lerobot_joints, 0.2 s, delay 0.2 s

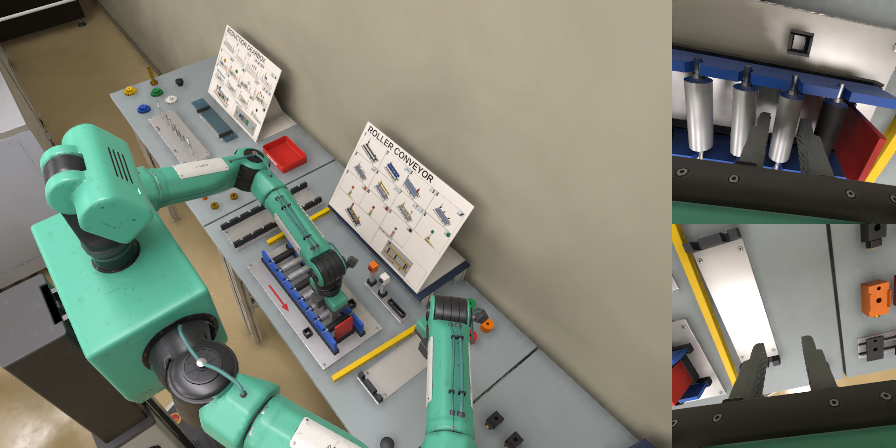R joints 82 68 -92 111 84 -83 -132, 517 -379 178, -1 -1 -100, -8 -100 1, 36. L joints 68 9 -97 100 67 -83 92, 440 -76 57, -1 0 -100, -1 -100 0, 28. Torso joints 768. Base. Camera 79 -618 1217, 37 52 -77, 80 -60 -1
{"right_j1.pos": 82.0, "right_j2.pos": 68.0, "right_j3.pos": -92.2, "right_j4.pos": 111.1, "right_j5.pos": 83.7, "right_j6.pos": -82.9, "right_j7.pos": -131.6, "right_grip.pos": 33, "left_j1.pos": 68.3, "left_j2.pos": 9.1, "left_j3.pos": -97.3, "left_j4.pos": 99.6, "left_j5.pos": 67.0, "left_j6.pos": -83.3, "left_j7.pos": 92.5, "left_grip.pos": 25, "t1.pos": 768.0, "forward.pos": 0.0, "left.pos": 0.0, "turn_left.pos": 0.0}

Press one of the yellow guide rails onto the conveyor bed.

{"right_j1.pos": 83.0, "right_j2.pos": 65.2, "right_j3.pos": -92.8, "right_j4.pos": 111.8, "right_j5.pos": 83.9, "right_j6.pos": -83.4, "right_j7.pos": -128.2, "right_grip.pos": 33, "left_j1.pos": 69.7, "left_j2.pos": 9.7, "left_j3.pos": -95.9, "left_j4.pos": 101.3, "left_j5.pos": 68.6, "left_j6.pos": -84.9, "left_j7.pos": 93.0, "left_grip.pos": 25, "t1.pos": 768.6, "forward.pos": 0.0, "left.pos": 0.1, "turn_left.pos": 0.0}
